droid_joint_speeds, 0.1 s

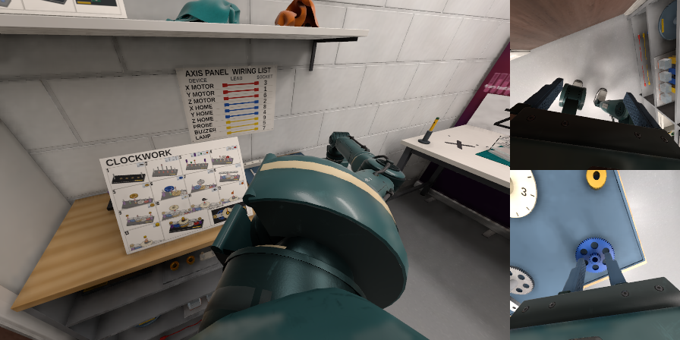R joints 116 129 -104 50 74 -84 -12, -60 -776 814, 0 0 -100, -90 -43 0, 35. L joints 4 27 -48 115 18 -90 60, 292 112 665, 10 -6 -99, 13 -99 7, 110. Torso joints 366. Base. Head -72 34. Camera 56 -84 1312, 25 -78 -57, -95 -31 0

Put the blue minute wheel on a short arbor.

[0.03, -0.01, -0.03, -0.02, -0.01, 0.02, 0.00, 0.68, 0.00, 0.00, 0.00, 0.00, 0.00, 0.00, 0.00, 0.00, 0.000, 0.000, 0.000, 0.00, 0.00, 0.00]
